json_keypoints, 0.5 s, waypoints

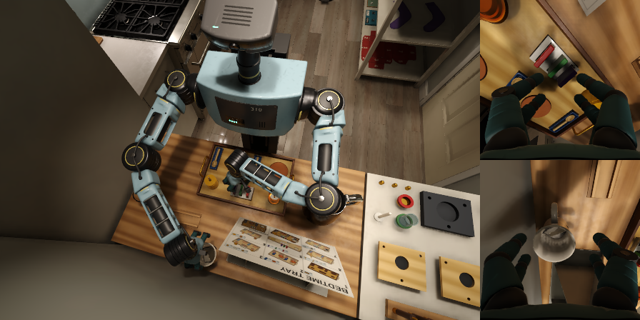R 564 -92 153, -1 0 -100, -100 -5 1, 97, tips 19 -57 131, 19 56 131, -19 57 131, -19 -57 131. L 266 -24 107, 6 -7 -100, 69 -72 9, 47, tips 19 32 130, 19 -31 131, -19 -31 131, -19 31 131. Base. Camera 522 135 1035, -36 -17 -92, -24 97 -9
{"right": {"points": [565.1, -92.3, 273.5, 622.3, -89.7, 152.9, 505.6, -95.1, 154.1], "thumb": [18.8, -56.7, 131.2], "index": [18.6, 56.4, 131.2], "middle": [-18.6, 56.6, 130.9], "ring": [-18.6, -56.9, 131.2]}, "left": {"points": [258.0, -15.8, 226.5, 288.6, -48.0, 110.2, 242.6, 0.0, 103.9], "thumb": [18.8, 31.5, 130.3], "index": [18.6, -31.4, 130.9], "middle": [-18.6, -31.1, 130.6], "ring": [-18.6, 31.3, 130.7]}, "base": [0.0, 0.0, 0.000]}

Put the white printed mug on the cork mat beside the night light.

{"right": {"points": [574.2, -78.6, 266.2, 632.8, -79.7, 146.3, 516.0, -77.9, 146.2], "thumb": [18.8, -56.2, 130.9], "index": [18.6, 56.7, 131.1], "middle": [-18.6, 57.0, 130.8], "ring": [-18.6, -56.3, 130.8]}, "left": {"points": [255.9, -13.6, 225.6, 286.1, -45.2, 109.0, 239.9, 3.0, 103.2], "thumb": [18.8, 30.9, 130.4], "index": [18.6, -31.7, 130.9], "middle": [-18.6, -30.9, 130.6], "ring": [-18.6, 31.5, 130.7]}, "base": [-0.3, -0.2, 0.001]}
